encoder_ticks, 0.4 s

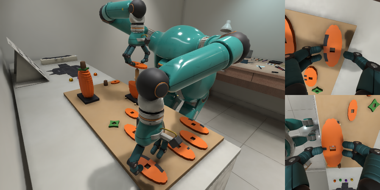R joints 140 40 -78 100 115 -91 91, 399 45 1006, 0 0 -100, 100 0 0, 44, tips 0 -31 130, 12 30 131, -12 30 131. L joints 117 69 -102 57 -68 77 18, 639 404 844, 1 0 -100, 99 14 1, 51, tips 0 35 132, 12 -33 132, -12 -34 133. Torso joints 375. Base. Camera 853 632 1206, -57 -69 -44, -77 63 1
3636,2499,1165,3185,3362,1018,3089,44,0,-31,130,12,30,131,-12,30,131,3384,2828,884,2697,1277,2928,2256,51,0,35,132,12,-33,132,-12,-34,133,375,0,0,2048

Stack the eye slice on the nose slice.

3634,2501,1164,3188,3361,1019,3089,29,0,-23,127,12,23,129,-12,23,129,3380,2827,884,2698,1276,2924,2254,52,0,35,131,12,-33,132,-12,-34,132,375,0,0,2048
